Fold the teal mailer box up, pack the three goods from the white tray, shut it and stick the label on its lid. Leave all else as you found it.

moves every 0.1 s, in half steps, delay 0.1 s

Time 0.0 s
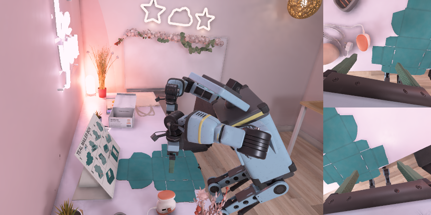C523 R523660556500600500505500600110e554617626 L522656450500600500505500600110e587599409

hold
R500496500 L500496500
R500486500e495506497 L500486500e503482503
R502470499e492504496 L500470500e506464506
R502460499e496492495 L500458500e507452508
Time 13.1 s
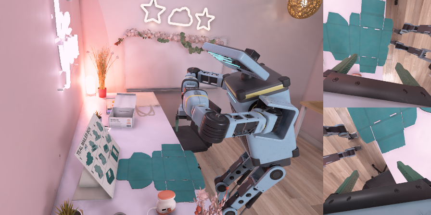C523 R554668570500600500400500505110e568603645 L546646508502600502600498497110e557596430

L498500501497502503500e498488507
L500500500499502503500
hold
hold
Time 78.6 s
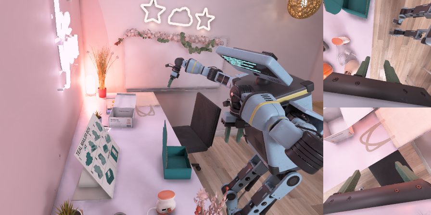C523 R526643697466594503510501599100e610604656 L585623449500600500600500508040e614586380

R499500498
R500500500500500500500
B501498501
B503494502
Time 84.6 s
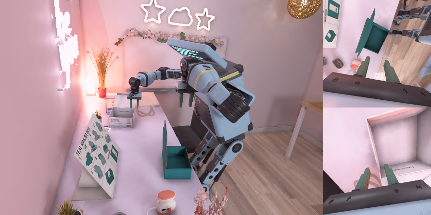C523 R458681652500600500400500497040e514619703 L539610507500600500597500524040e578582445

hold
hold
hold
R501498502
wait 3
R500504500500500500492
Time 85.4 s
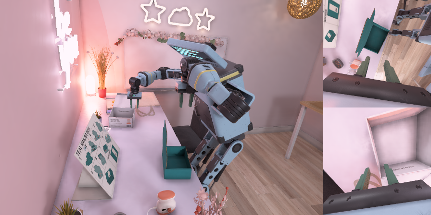C523 R458680652500600500400500497040e515619704 L539610507500600500597500524040e578582445

R500508500
R500510500
R498512501
R500512500
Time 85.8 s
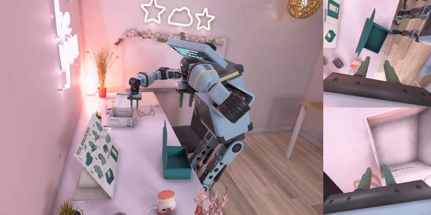C523 R458682652500600500400500497032e515619703 L539610507500600500597500524040e578582445

R499512498
R499512498
R500512500
R499512503
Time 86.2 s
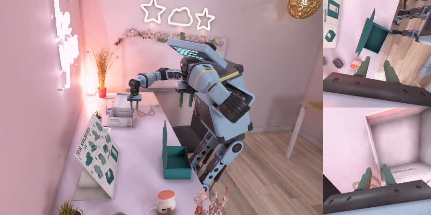C523 R458685652500600500400500497032e514620703 L539610507500600500597500524040e578582445

R498512501
R500512500
R500510500500500500492
R500510500
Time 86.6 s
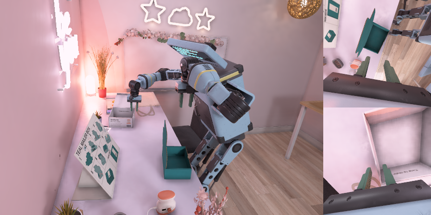C523 R458687652500600500400500497032e514621703 L539610507500600500597500524040e578582445

R500512500
R500512500
R500510500
R500510500
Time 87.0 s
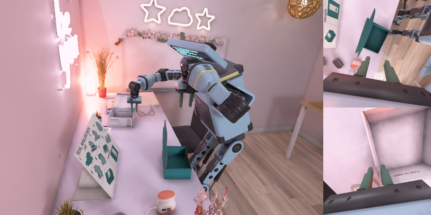C523 R457690652500600500400500497024e514622702 L539610507500600500597500524040e578582445

R498512501
R498512501
R500512500
R500512500
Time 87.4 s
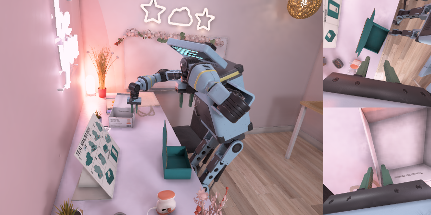C523 R457692652500600500400500497024e514623702 L539610507500600500597500524040e578582445

R499512498
R499512498
R500510500
R500506500
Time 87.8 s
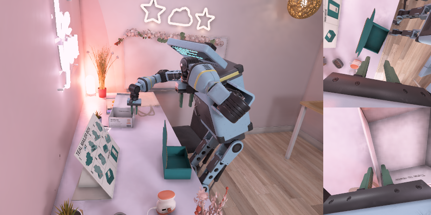C523 R457695652500600500400500497024e514624701 L539610507500600500597500524040e578582445

hold
hold
hold
R500500500500500500476
hold
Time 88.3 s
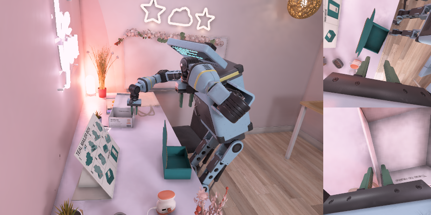C523 R457695652500600500400500497024e514624701 L539610507500600500597500524040e578582445

hold
hold
R500498500
R500494500
R498488501
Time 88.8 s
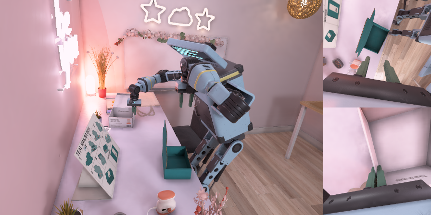C523 R457695652500600500400500497004e514624701 L539610507500600500597500524040e578582445

R498486501
R500488500
R500490500
R500494500
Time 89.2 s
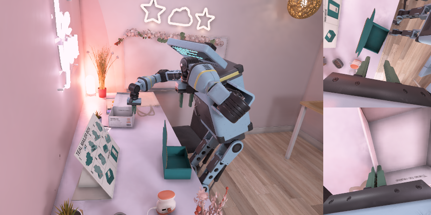C523 R457693652500600500400500497004e514623702 L539610507500600500597500524040e578582445

hold
hold
R521498481
R543498457e503496503
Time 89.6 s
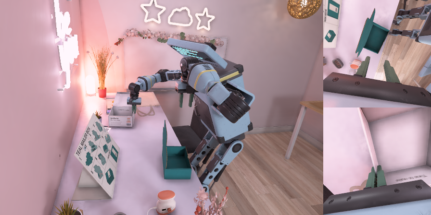C523 R457692652500600500400500497004e514623702 L539610507500600500597500524040e578582445

R553498437
R553498424
R552502418
R547500418
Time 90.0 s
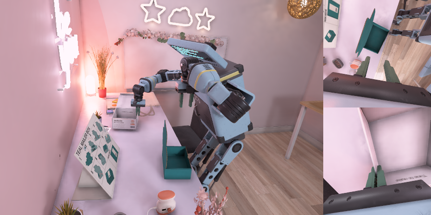C523 R468692640500600501400500497004e513624700 L539610507500600500597500524040e578582445

R546500414
R546500414e471516455
R544500414e470516451
R545500416498500501500e470518447
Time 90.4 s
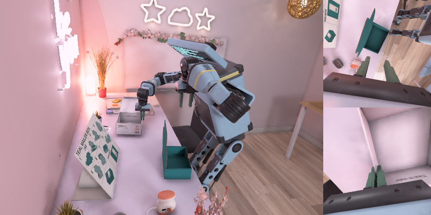C523 R478692622500600501400500497004e507628692 L539610507500600500597500524040e578582445

R547500416
R543500419
R537500431
R527502447
